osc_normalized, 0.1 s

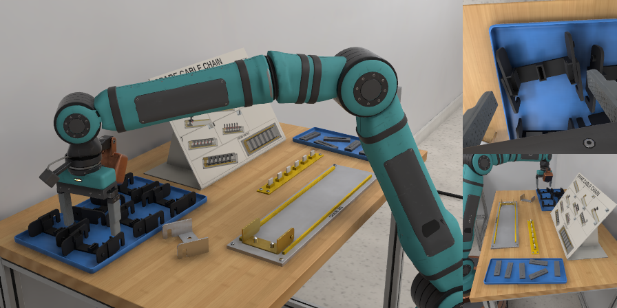R 496 669 917, 0 -1 -100, 91 42 -1, 101. Camera -521 1189 1504, 70 -61 -37, -67 -75 -2

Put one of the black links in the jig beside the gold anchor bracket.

[0.002, -0.001, 0.000, 0.000, 0.000, 0.000, -0.84]
